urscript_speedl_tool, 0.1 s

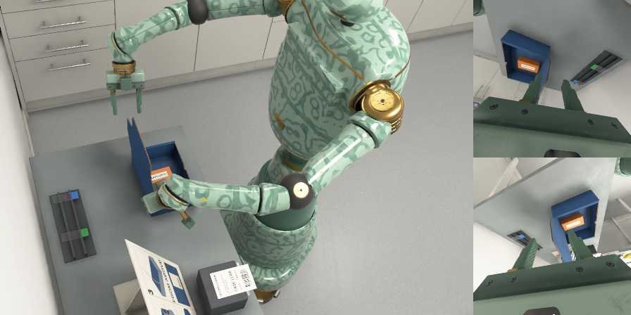R -157 1242 1074, 10 88 -47, 98 0 21, 61. L -39 1239 755, -26 87 41, -85 0 -53, 40. Base. Camera 1435, 12 80 59, 99 -15 0

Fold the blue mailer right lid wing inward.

speedl(in_tool([-0.001, -0.007, 0.087, 0.00, 0.00, 0.00]), a=5) # right
rq_move(162) # right
speedl(in_tool([0.006, -0.014, 0.082, 0.00, 0.00, 0.00]), a=5) # left
rq_move(163) # left
set_base([0.000, 0.000, 0.00])
